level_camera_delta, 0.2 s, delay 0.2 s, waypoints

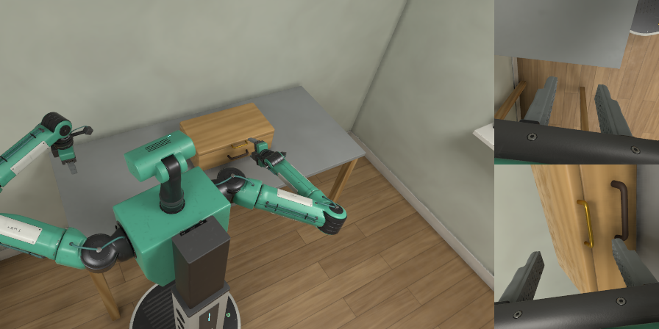R 160 1289 1250, -43 45 78, 21 89 -39, 78. L -540 1112 915, 1 100 1, 42 0 -91, 44. Base. Camera 2293, 8 75 66, 99 -11 0

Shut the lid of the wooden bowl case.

R499501501500500500503 L500500500500499499499 B500500500
